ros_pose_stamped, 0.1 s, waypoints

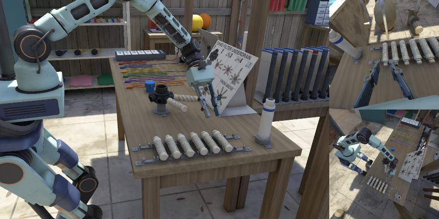R 635 -135 97, 7 -68 -73, -100 -10 0, 34. Base. Camera 160 -967 534, 29 86 -42, 95 -31 2
pose: {position: {x: 0.6352, y: -0.1349, z: 0.0970}, orientation: {x: 0.688, y: -0.625, z: 0.273, w: 0.248}}
gripper: {position: 0.0336}
base: {forward: 0.0000, left: 0.0000, turn_left: 0.000}

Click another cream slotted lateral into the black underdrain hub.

pose: {position: {x: 0.6410, y: -0.1794, z: 0.0753}, orientation: {x: 0.635, y: -0.692, z: 0.233, w: 0.250}}
base: {forward: -0.0002, left: 0.0002, turn_left: 0.000}
